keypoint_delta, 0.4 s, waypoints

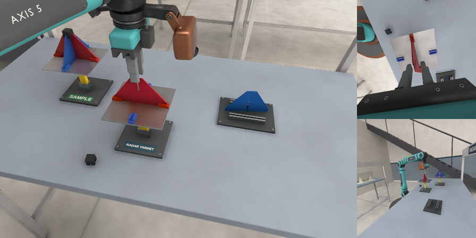R -94 326 460, 0 100 1, 20 -1 98, 22. Base. Camera 557, 1 72 69, 100 -1 0

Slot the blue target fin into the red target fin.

R563479519499499501496499502 B500500500
